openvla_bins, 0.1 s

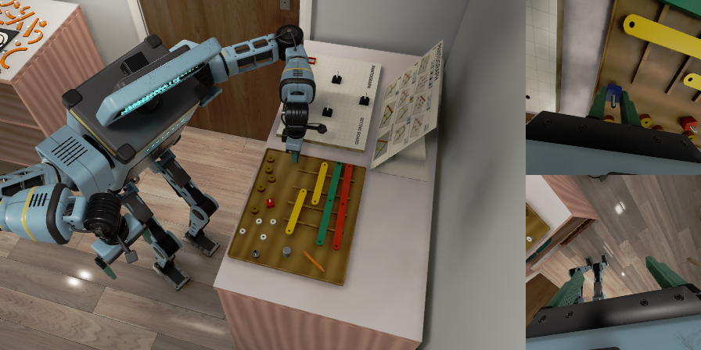R -334 206 1112, 4 59 80, -62 65 -45, 110. L 112 -68 1531, 4 60 80, -23 79 -57, 24. Base. Camera 1239, -4 -59 -80

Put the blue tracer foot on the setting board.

128 128 128 128 128 128 255 130 112 132 128 128 128 42 128 128 128
